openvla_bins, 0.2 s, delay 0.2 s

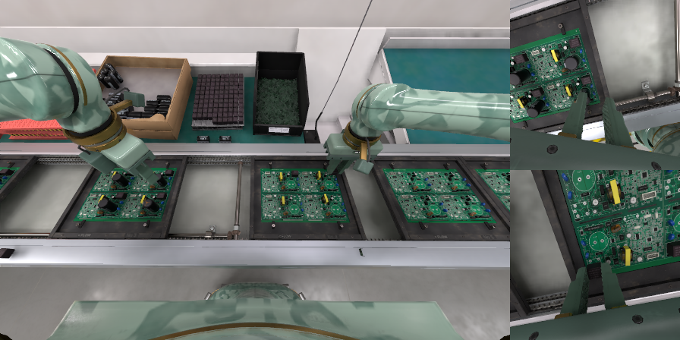R 231 -3 487, 0 54 84, -100 -1 1, 18. L -238 12 373, 0 54 84, 88 40 -26, 23. Base. Head 0 57. Camera 494, 0 -54 -84

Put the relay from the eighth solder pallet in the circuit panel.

128 129 128 129 127 128 23 128 128 128 128 128 128 52 128 128 128 128 128
